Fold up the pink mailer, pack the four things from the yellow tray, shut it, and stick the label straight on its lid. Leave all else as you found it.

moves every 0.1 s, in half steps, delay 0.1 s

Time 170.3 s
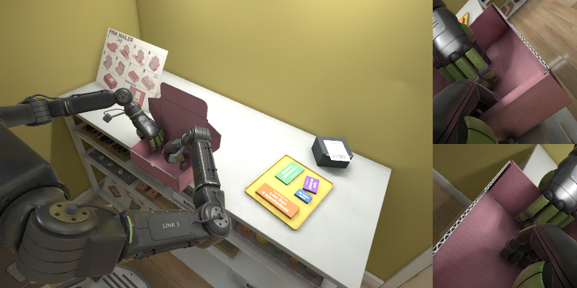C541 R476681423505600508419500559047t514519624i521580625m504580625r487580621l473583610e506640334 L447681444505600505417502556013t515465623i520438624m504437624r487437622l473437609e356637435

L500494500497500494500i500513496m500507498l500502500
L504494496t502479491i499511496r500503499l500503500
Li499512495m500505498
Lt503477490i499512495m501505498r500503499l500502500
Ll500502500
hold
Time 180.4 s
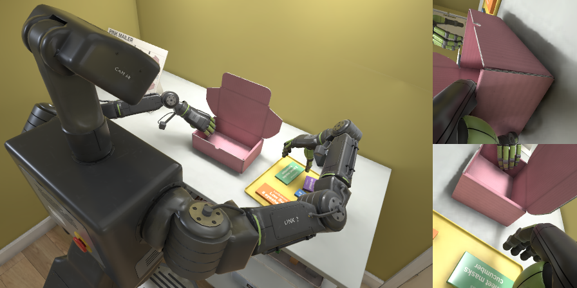C541 R587663414500600500433500575082t514498625i521595625m504595625r487595621l473596607e569623334 L503679470540582542422506562004t517462623i521443624m505442624r488442621l473442609e398639436

Lt499493498i500505499r500501500
Lt500499500i499500500m500501500r500501500l500501500
Lt500501500i499498500m500498500r500498500l500498500
Lt500501499l500497500
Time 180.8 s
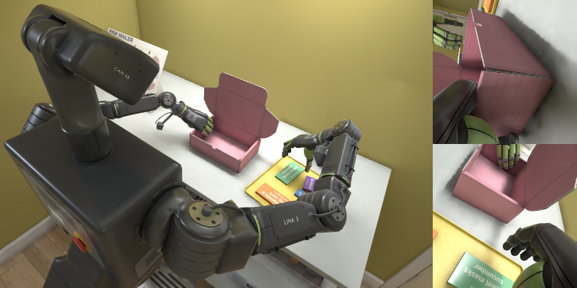C541 R586663414500600500433500575082t514498625i521595625m504595625r487595621l473596607e569623334 L501679471540581543422506562007t517464624i521443625m505442625r488442622l473441609e397639436

hold
hold
Lt499506500i500495500m500496500r500494500l500493500
Lt499507501i501493501m500495501
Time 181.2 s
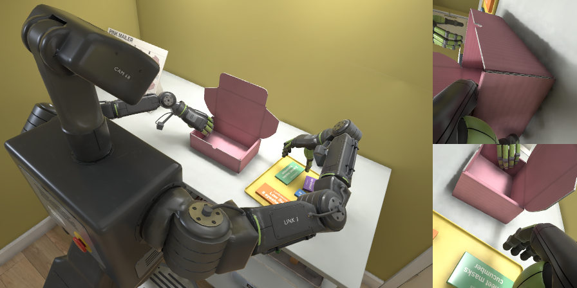C541 R586663414500600500433500575082t514498625i521595625m504595625r487595621l473596607e569623334 L501679471541581543422506562010t517465623i520441625m505440625r488440622l473439609e397639436

Lt499506501i501495501
Lm500498500
L500490497496498504500t499501500i500499500m500498500r500499500l500499500
L500470497487494512500t499501500
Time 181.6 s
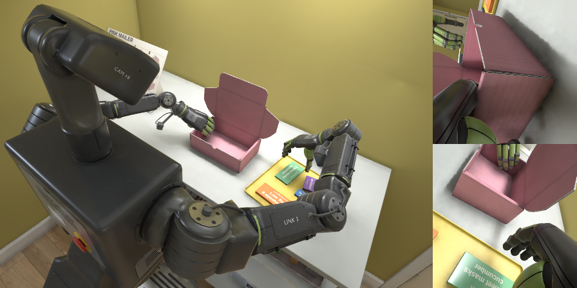C541 R586663414500600500433500575082t514498625i521595625m504595625r487595621l473596607e569623334 L501679471541581543422506562022t516472624i521435625m504435625r488434622l473432609e397639436

L500450497479492519500r500499500l500499500
L499442496476492522500
L497442494474494522500t500502500i500498500m500498500r500498500l500498500
L497436494472498520500
